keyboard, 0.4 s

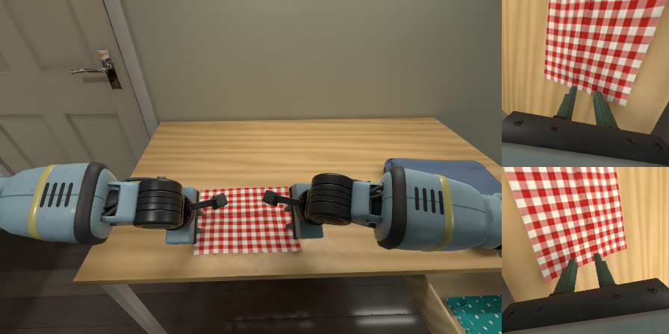R 98 462 351, -16 86 48, -3 -49 87, 31. L -131 464 340, 8 87 48, 2 48 -88, 31. Base. Head 5 40. Camera 1292, 0 65 76, 100 0 0

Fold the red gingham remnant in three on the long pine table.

R> d1 r3 s26 k14 e2 l5 z10 L> d7 r3 s26 k14 q1 j2 z10
